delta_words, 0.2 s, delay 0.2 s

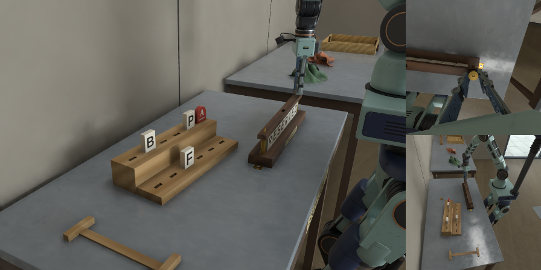R 350 371 1247, 1 100 0, 7 0 100, 25. Base. Camera 1292, 0 41 91, 100 -1 0

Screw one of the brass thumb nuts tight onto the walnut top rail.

R right 1 up 1 near 1 cw 15 close 25 B500500500
